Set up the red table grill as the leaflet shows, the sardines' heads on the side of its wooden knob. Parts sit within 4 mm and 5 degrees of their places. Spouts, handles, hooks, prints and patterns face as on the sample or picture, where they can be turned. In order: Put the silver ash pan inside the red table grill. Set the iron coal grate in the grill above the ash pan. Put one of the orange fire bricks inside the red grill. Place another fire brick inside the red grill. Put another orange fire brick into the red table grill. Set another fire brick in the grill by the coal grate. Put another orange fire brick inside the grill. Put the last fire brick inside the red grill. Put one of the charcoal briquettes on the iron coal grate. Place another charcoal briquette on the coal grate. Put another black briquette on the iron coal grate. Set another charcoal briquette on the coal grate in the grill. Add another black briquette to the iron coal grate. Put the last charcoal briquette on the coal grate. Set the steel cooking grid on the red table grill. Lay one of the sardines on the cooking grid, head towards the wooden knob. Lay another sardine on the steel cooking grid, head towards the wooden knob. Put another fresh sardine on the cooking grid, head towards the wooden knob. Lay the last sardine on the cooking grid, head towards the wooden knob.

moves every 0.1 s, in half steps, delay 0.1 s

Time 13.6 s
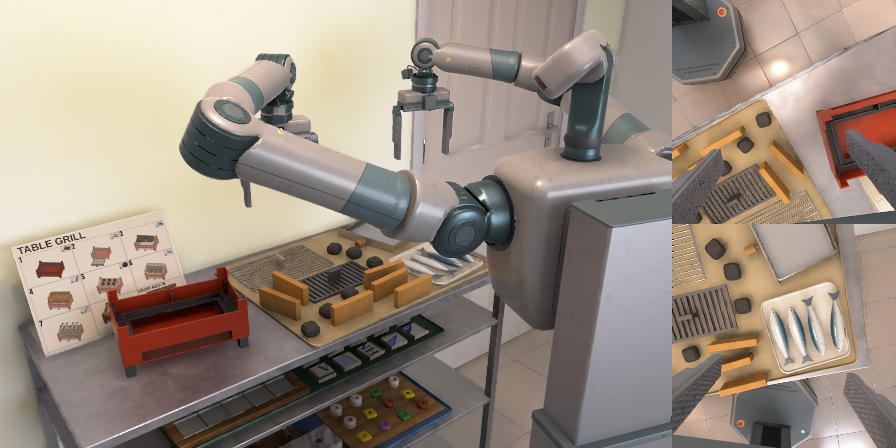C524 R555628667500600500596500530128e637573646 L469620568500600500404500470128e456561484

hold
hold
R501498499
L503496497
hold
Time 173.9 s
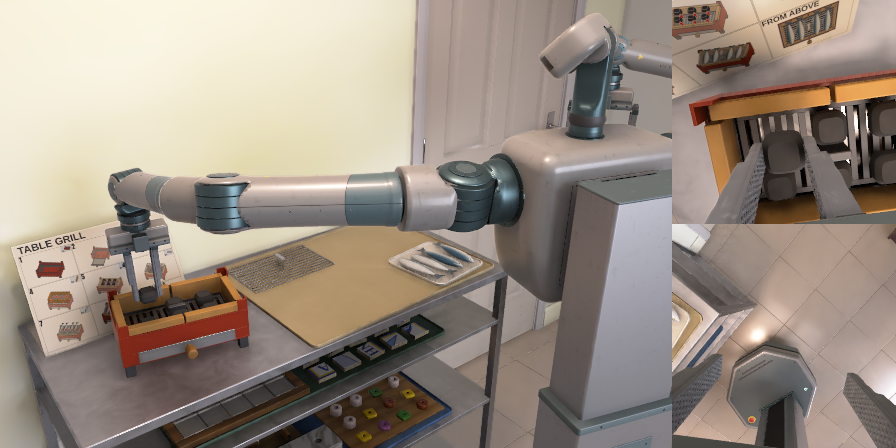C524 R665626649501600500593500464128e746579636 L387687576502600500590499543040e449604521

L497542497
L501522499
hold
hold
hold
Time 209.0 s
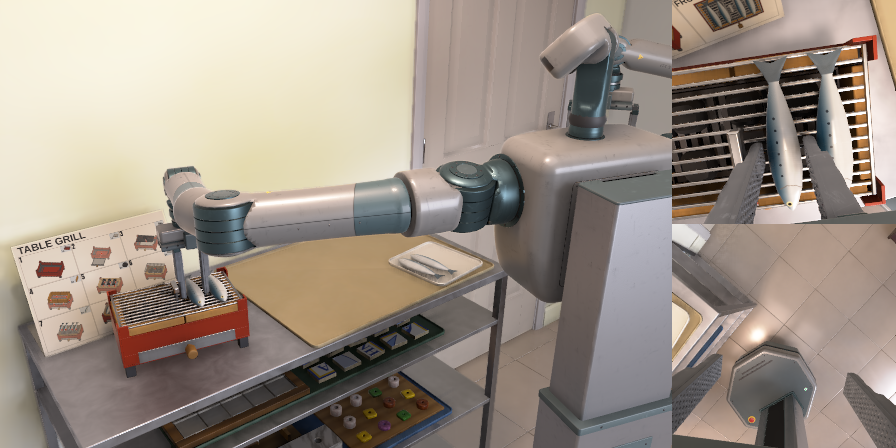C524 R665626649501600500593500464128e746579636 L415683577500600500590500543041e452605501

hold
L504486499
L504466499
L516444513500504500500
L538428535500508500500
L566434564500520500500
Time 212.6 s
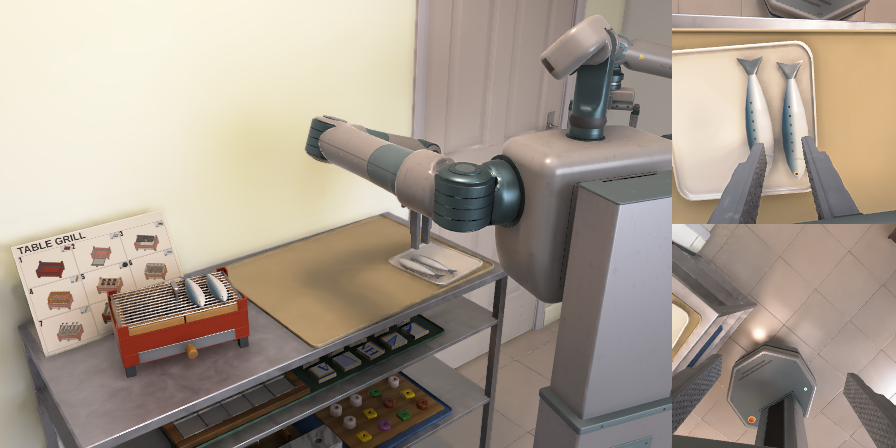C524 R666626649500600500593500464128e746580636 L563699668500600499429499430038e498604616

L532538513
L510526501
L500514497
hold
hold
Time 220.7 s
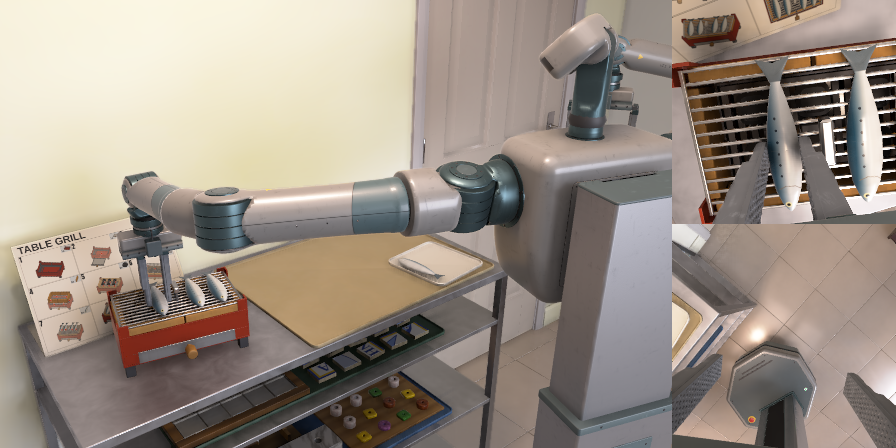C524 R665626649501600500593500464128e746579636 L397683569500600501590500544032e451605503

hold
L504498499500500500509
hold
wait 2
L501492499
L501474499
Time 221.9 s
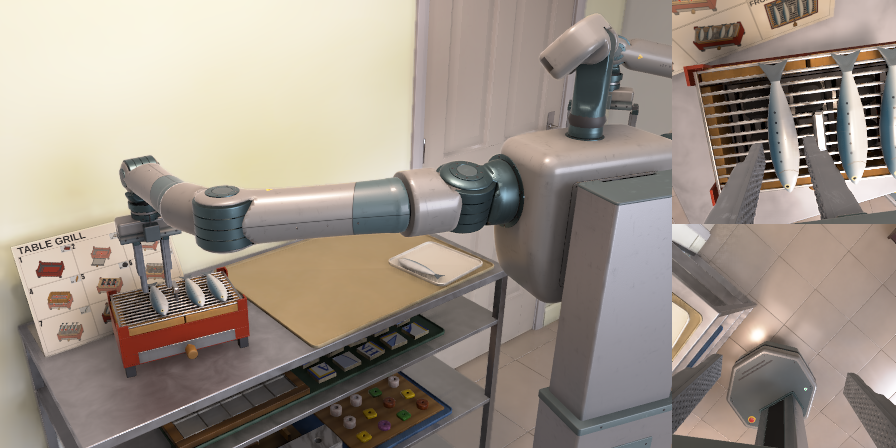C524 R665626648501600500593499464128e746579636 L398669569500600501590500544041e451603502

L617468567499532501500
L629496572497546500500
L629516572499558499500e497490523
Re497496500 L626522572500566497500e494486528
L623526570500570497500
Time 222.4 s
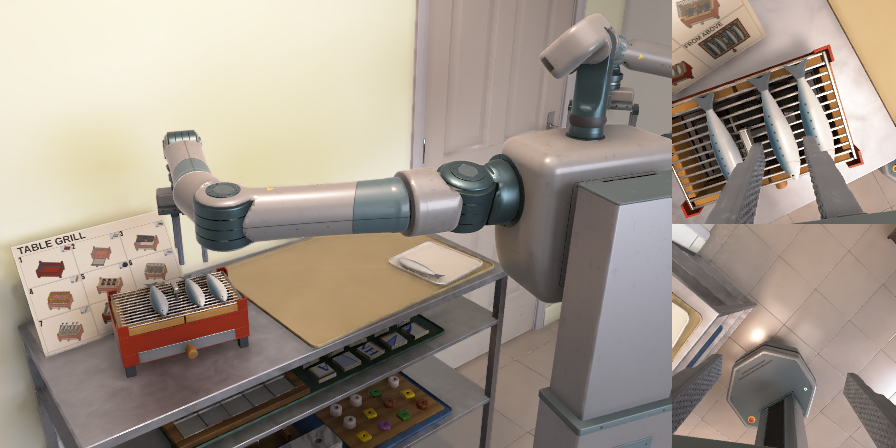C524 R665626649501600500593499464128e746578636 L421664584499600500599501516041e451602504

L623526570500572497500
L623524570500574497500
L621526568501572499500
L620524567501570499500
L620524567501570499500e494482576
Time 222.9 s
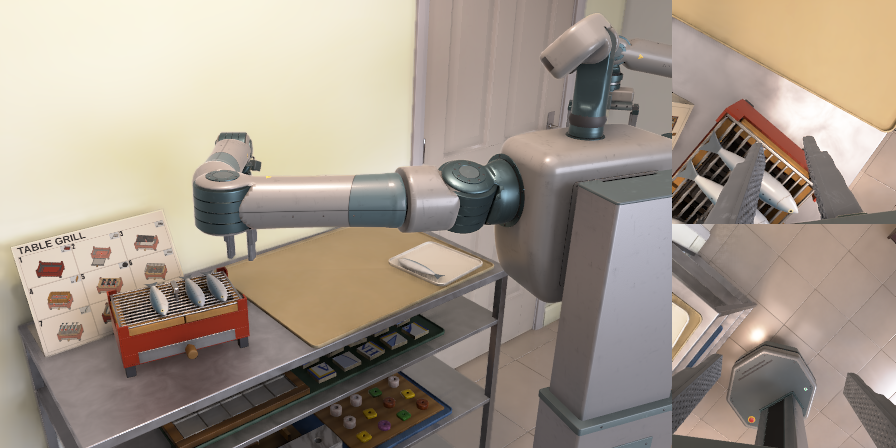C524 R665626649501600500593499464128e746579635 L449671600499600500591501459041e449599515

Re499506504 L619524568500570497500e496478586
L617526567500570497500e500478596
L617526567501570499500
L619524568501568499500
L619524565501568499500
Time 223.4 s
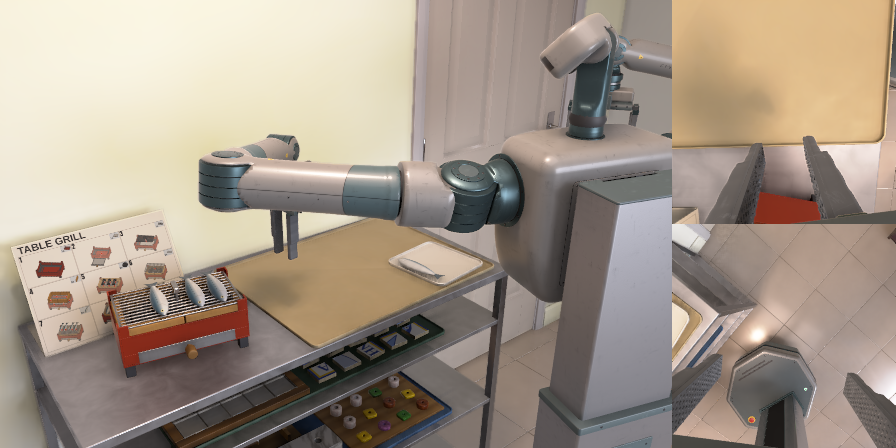C524 R665626649500600500593500464128e746579636 L474676615500600500559500419041e449595534

L617524567500570500500e517492616
L617524567501570499500e525490622
L617524567500570500500
L617524567501568499500
L617526567501570499500
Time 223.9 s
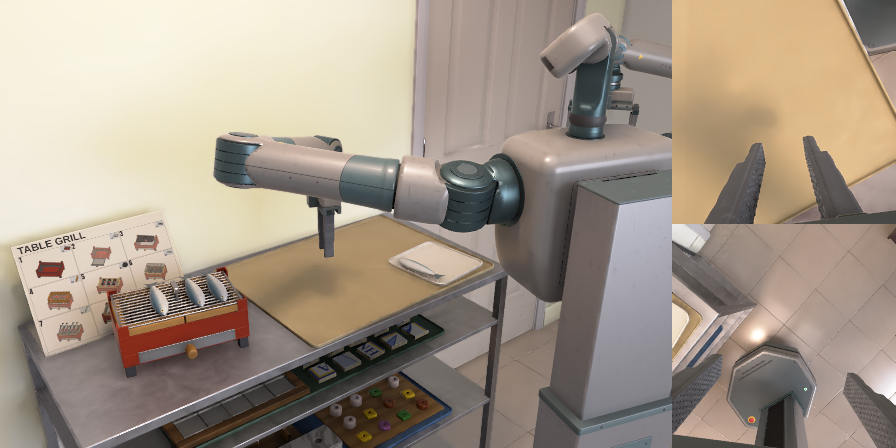C524 R665626649501600500593499464128e746579636 L499682629500600499512500401041e455594560

L617526567501570499500e551504622
L616528565500570500500
L614526567500568500500
L616528565501568499500
L617530567501568499500
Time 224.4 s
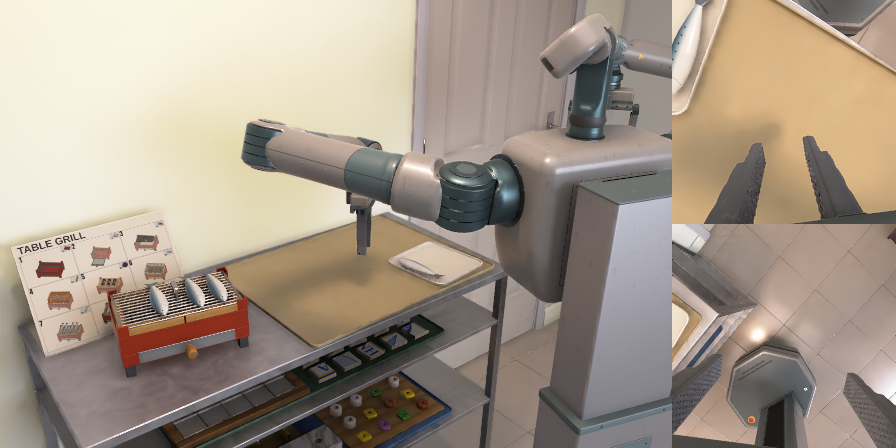C524 R665626649500600500593500464128e746579636 L521687643500600499466499406041e467596586

L620534570501566499500e586524612
L621538571501556499500e596528611
L620542570501544499500e602530602
Re497506503 L603546558501528499500
L579544545503516500500
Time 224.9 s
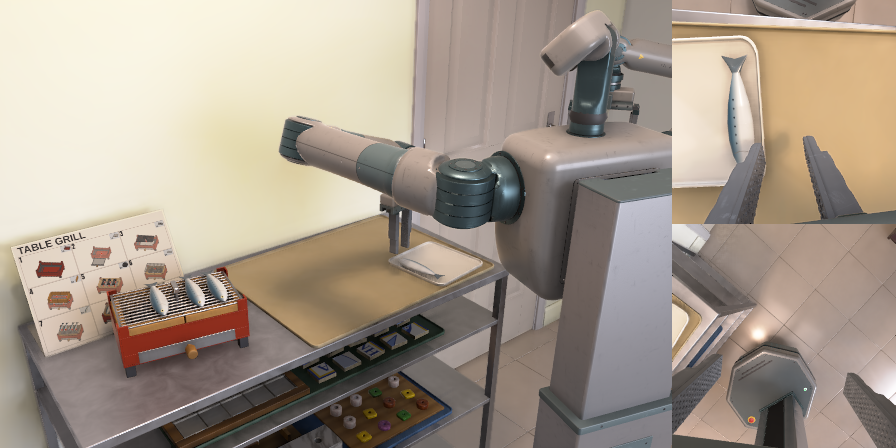C524 R665626649500600500593500464128e746580636 L546696658500600499430499429041e487601608

L547538527
L521534510
L503522500
L500508497
L499500499500500500500
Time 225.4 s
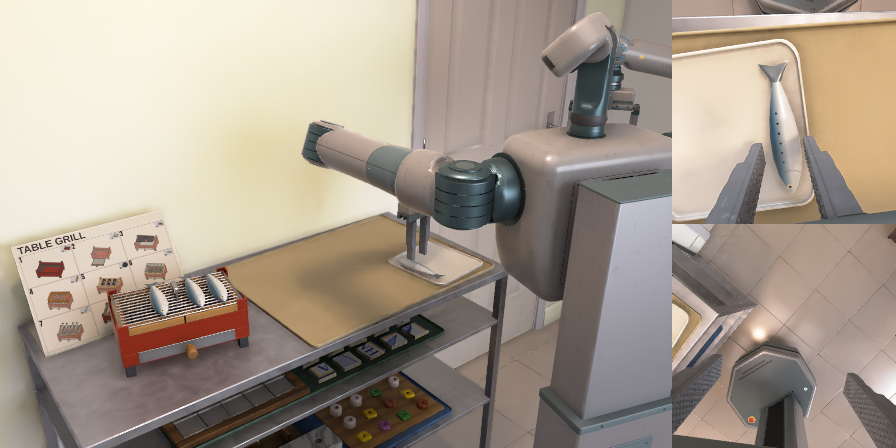C524 R665626649500600500593500464128e746579636 L555703663500600500427500432041e493605613

L500498497
hold
hold
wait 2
L496500496
L494500497
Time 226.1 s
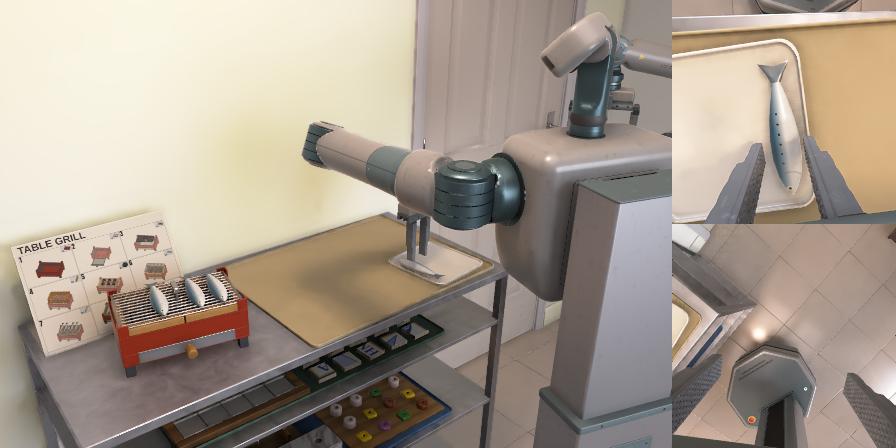C524 R665626649500600500593500464128e746579636 L555703663500600500427500432041e493605613

hold
L497498497
hold
hold
L500518497
L500536497
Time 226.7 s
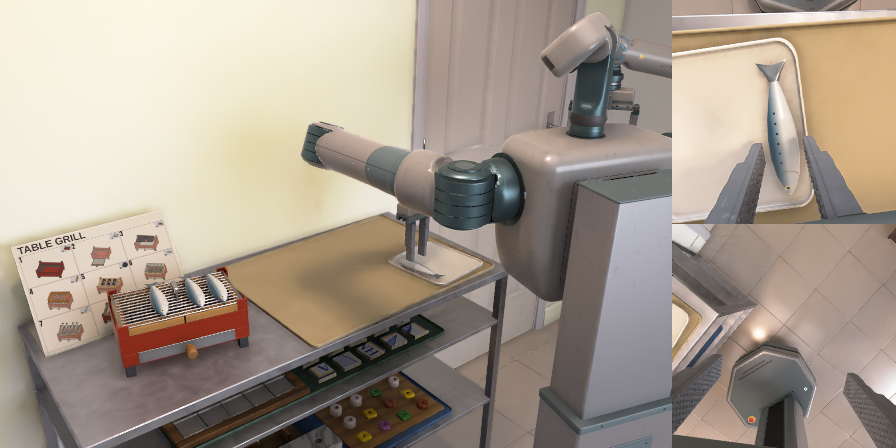C524 R665626649500600500593500464128e746579636 L554703663500600500427500432041e492606613

L500546497
L499540499
L497524497
L497512497501500499497
hold
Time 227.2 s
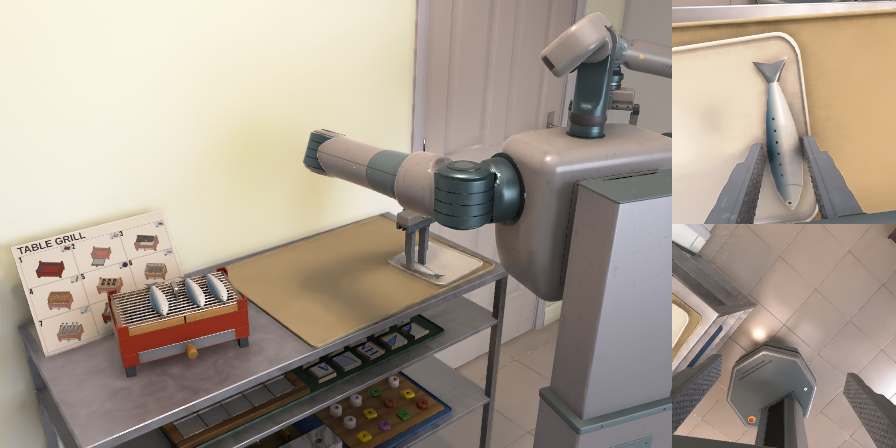C524 R665626649500600500593500464128e746579636 L554711663500600500427500432039e493611613

L499498496500500500497
hold
L500498497500500500497
hold
L499496499
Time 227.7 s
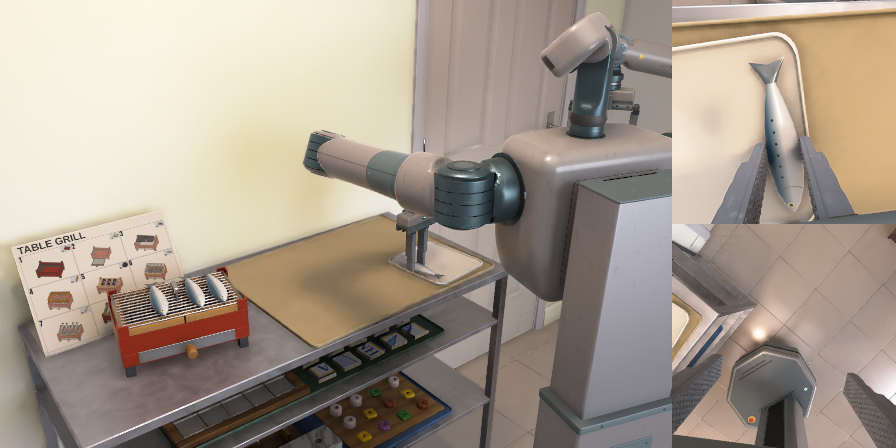C524 R665626649500600500593500464128e746579636 L554711662500600500427500432033e493611613

L493482496500500500497
L484466490
L456452473500496500500
L425450453500490500500
L393448435500476500500
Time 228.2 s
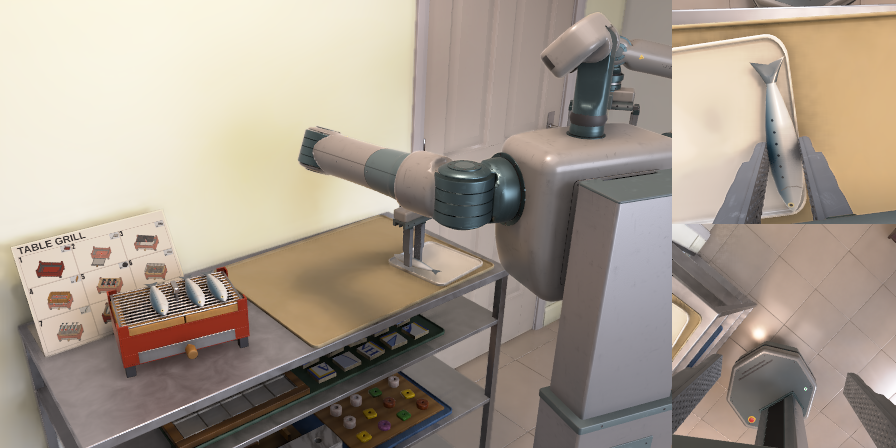C524 R666626649500600500593500464128e746579636 L548705659500600500428500430032e487606608

L377450425500464500500
L370452420500448500500
L370456420500438500500e408468382
Re497500503 L371458422500432500500
L371460422499430499500e427478378
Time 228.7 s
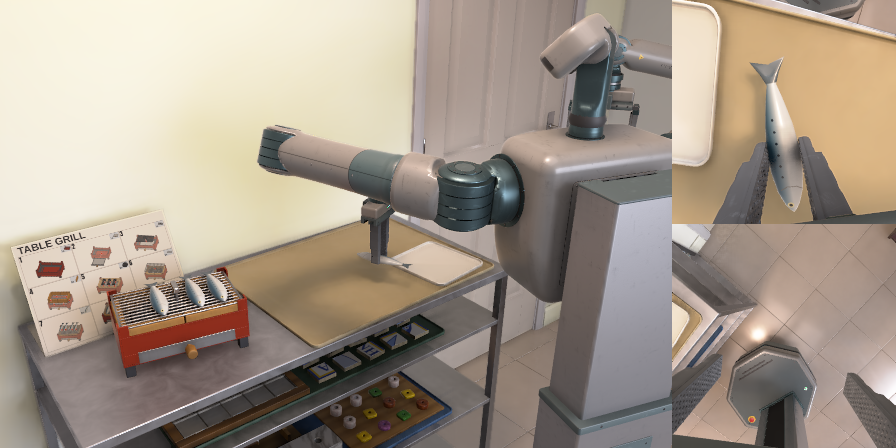C524 R665626649500600500593500464128e746580635 L521696643500600501458501409032e466599585

L371458422497428500500
L370464420497428500500
L371462422499428501500
L371462422500428500500
L371462422500428500500e466494370
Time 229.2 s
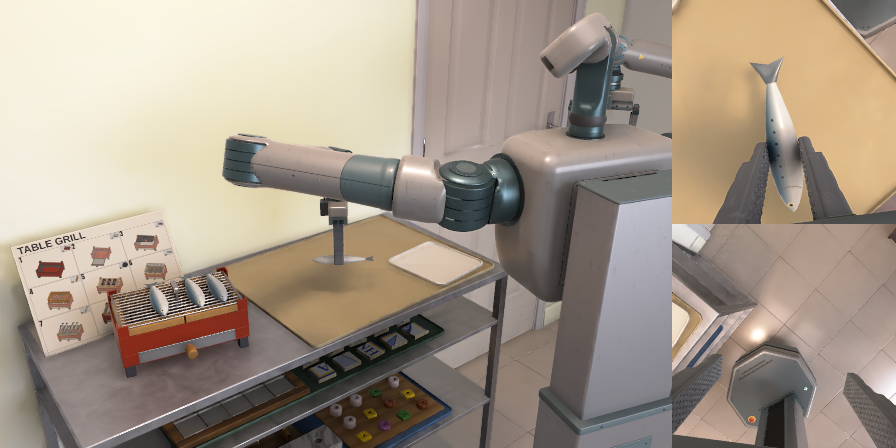C524 R665626649500600500593500464128e746579636 L491687626501600500516500401032e453597555

L371462422500428500500
L373462423499430501500
L374464422499430501500
L374464422499428501500
L371464422499428501500
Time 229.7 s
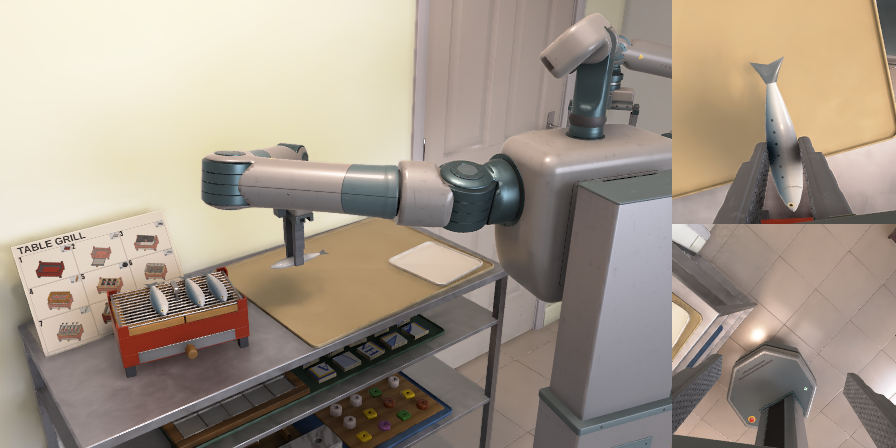C524 R665626649500600500593500464128e746579636 L466680611501600500559500420032e449598528

L371462422499428501500
L371462422499430501500
L373462423499430501500
L373464423499428501500
L371468422500428503500
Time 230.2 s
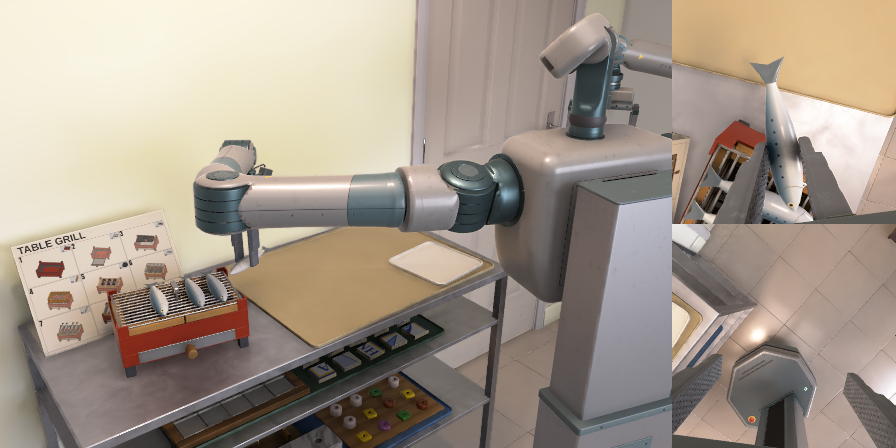C524 R665626649500600500593500464128e746579636 L436672593501600500594499466032e450601510

L371470422500428503500
L371472422500428503500
L370476420499430501500
L369482422499432501500
L367492420499436501500
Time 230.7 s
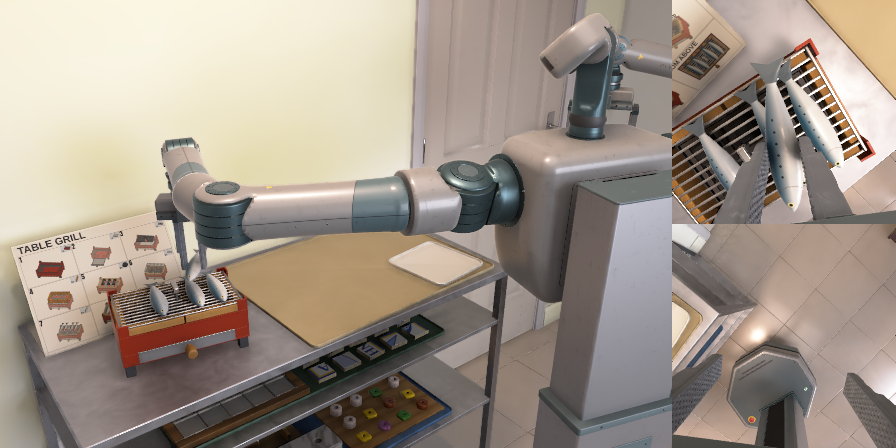C524 R665626648500600500593500464128e746579636 L410667578501600500599499513032e451603504

L367508420500444503500
Re499500501 L374526425499458504500e494490528
L401546440499472504500
L432558460
L465556479
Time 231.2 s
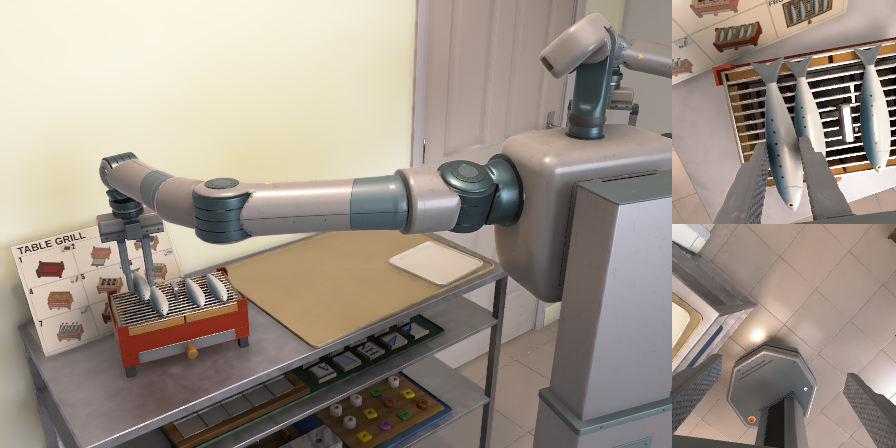C524 R665626649501600500593500464128e746579636 L386675563501600500591499542032e450602508

L486544491
L499522499500500503500
hold
hold
hold
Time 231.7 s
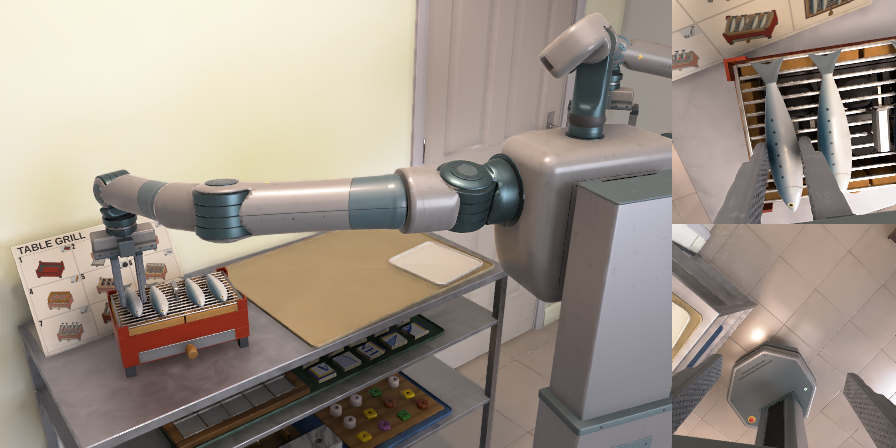C524 R665626649501600500593500464128e746579636 L385680563500600500591500542032e450603509

hold
hold
hold
L506496500
L507494501
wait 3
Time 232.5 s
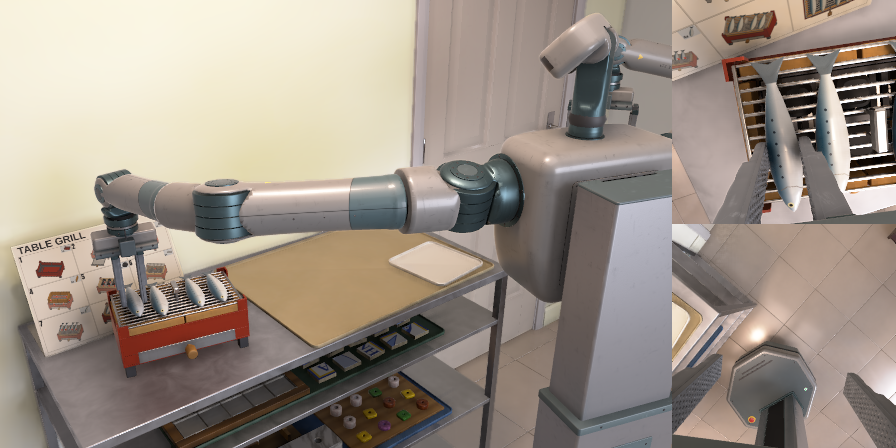C524 R665626649501600500593500464128e746579636 L385680563500600500591500542032e450603509

L503504500500502500500
L503508500500504500500
L504514499500506500500
L504512499
L503508497
hold
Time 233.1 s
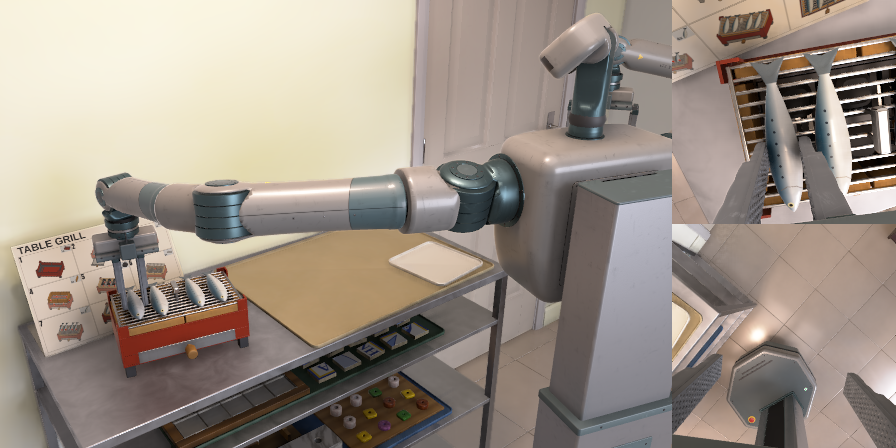C524 R665626649501600500593499464128e746579636 L385682563500600500592500540032e450603509

L501498499501500501500
hold
hold
hold
L501498499500500500509
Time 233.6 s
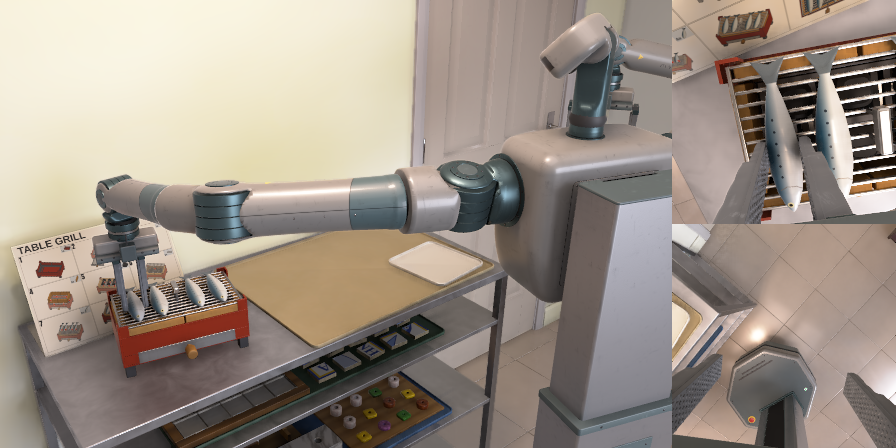C524 R665626649500600500593500464128e746579636 L385683563500600500592500540032e450603509

hold
hold
hold
L504486499
L504468499
L506444500500500500510
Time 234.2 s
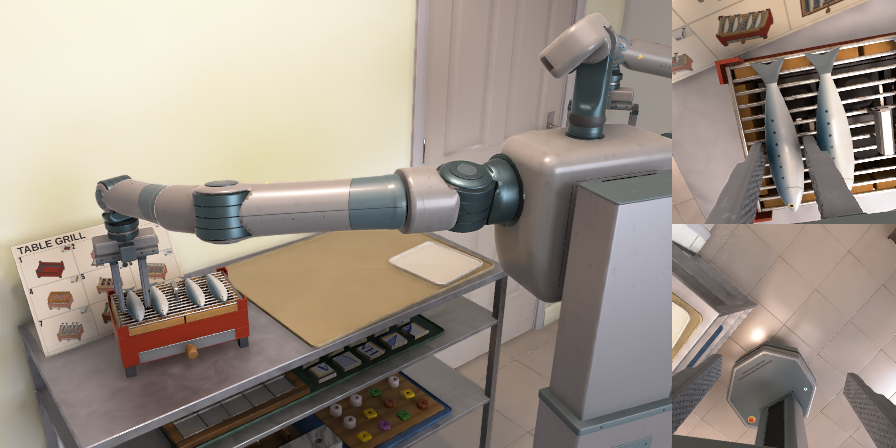C524 R665626649501600500593499464128e746579636 L385681563500600500592500540041e450603509

L511418503
L521400504500500500520
L533388507
L542390509500500500516
L548396511
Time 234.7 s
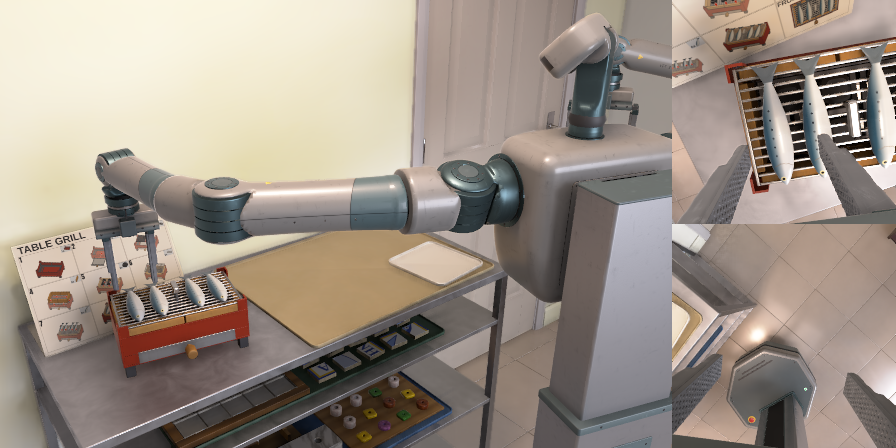C524 R665626649501600500593499464128e746579636 L388664565500600501592500540084e451601505

L547412510
L540432509
L527456504
L516476501
L507490499500500500503
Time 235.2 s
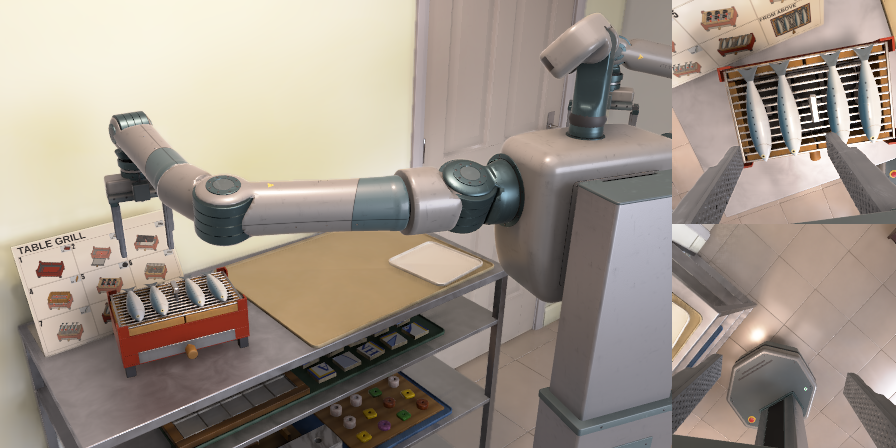C524 R665626649501600500593499464128e746579636 L396649567499600501592500540088e451600504

hold
hold
hold
hold
hold
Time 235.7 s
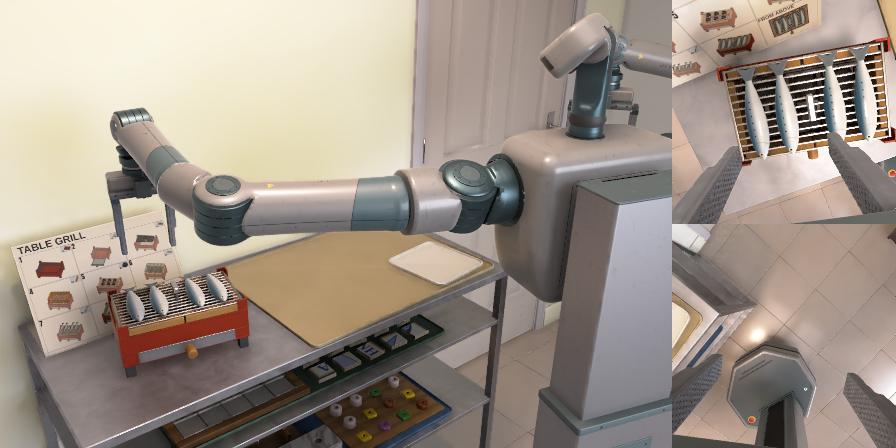C524 R665626649501600500593499464128e746579636 L396648567499600501592500540091e451600503

hold
hold
hold
hold
hold
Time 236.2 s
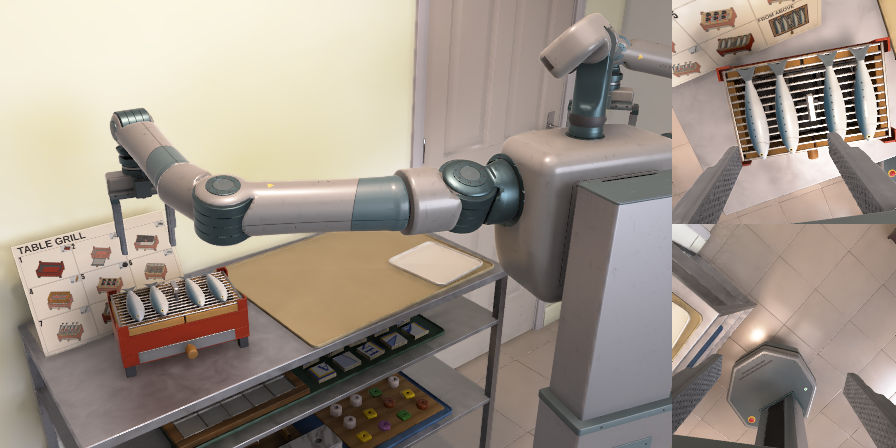C524 R665626649501600500593500464128e746579636 L396648567499600501592500540091e451600503

done
